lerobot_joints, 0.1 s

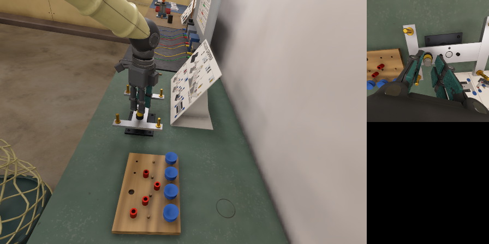R joints 140 9 33 95 -32 -58 68, 757 -20 994, -1 0 -100, 46 89 0, 28. Torso joints 536. Camera 762 -584 1390, 21 75 -62, 98 -13 17
{"j1.pos": 139.7, "j2.pos": 8.9, "j3.pos": 33.4, "j4.pos": 94.8, "j5.pos": -32.4, "j6.pos": -57.9, "j7.pos": 68.3, "grip.pos": 25, "t1.pos": 536.4}

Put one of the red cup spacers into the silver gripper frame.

{"j1.pos": 140.7, "j2.pos": 9.5, "j3.pos": 33.4, "j4.pos": 94.3, "j5.pos": -31.9, "j6.pos": -59.3, "j7.pos": 67.4, "grip.pos": 25, "t1.pos": 536.5}
